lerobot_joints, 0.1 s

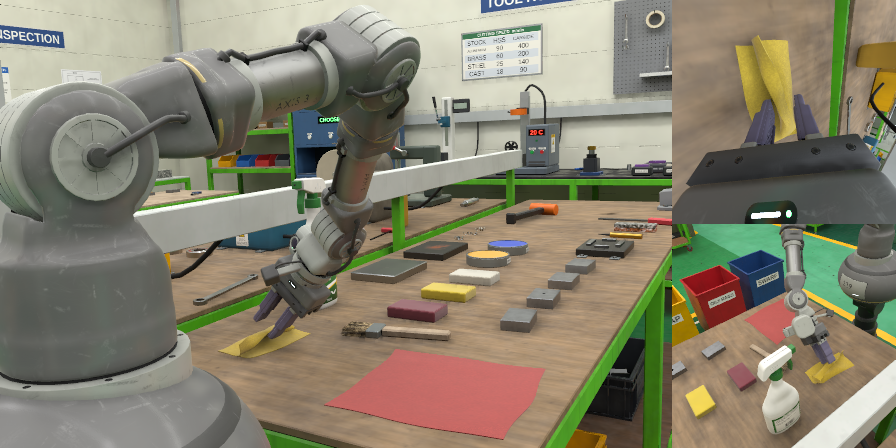R joints 18 71 39 91 13 26 -14, 547 228 889, -1 67 -74, 0 74 67, 30. Torso joints 216. Camera -303 -473 1213, 83 54 -14, 54 -84 -5
{"j1.pos": 18.0, "j2.pos": 70.9, "j3.pos": 38.9, "j4.pos": 91.2, "j5.pos": 12.9, "j6.pos": 25.8, "j7.pos": -14.4, "grip.pos": 31, "t1.pos": 215.5}

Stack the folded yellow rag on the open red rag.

{"j1.pos": 17.9, "j2.pos": 65.2, "j3.pos": 36.8, "j4.pos": 96.9, "j5.pos": 16.4, "j6.pos": 21.0, "j7.pos": -8.0, "grip.pos": 39, "t1.pos": 215.6}
